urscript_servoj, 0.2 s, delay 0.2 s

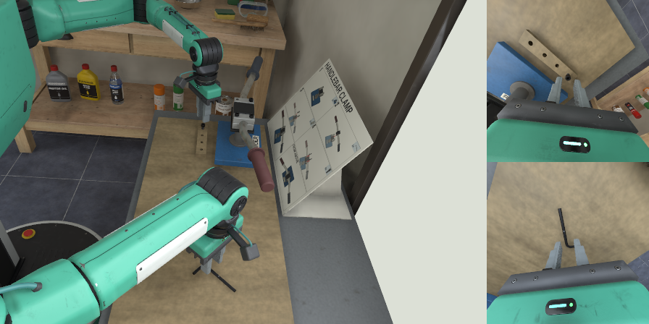R joints 88 48 -91 95 -92 87 -91, 621 -278 57, -1 -1 -100, -66 -75 1, 25. L joints 88 47 -89 105 88 -90 -89, 579 227 80, 1 1 -100, -54 84 0, 24. Torso joints 560. Base. Camera 588 -690 699, 11 75 -65, 99 -4 13
servoj([1.5301, 0.8364, -1.5962, 1.6585, -1.6054, 1.5232, -1.5945]) # right
rq_move(197) # right
servoj([1.5424, 0.8169, -1.5576, 1.8248, 1.5339, -1.5656, -1.5598]) # left
rq_move(199) # left
set_torso([0.560])
set_base([0.000, 0.000, 0.0000])

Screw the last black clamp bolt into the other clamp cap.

servoj([1.4970, 0.8123, -1.5717, 1.8097, 1.5016, -1.5306, -1.5691]) # left
set_base([0.000, 0.000, -0.0003])
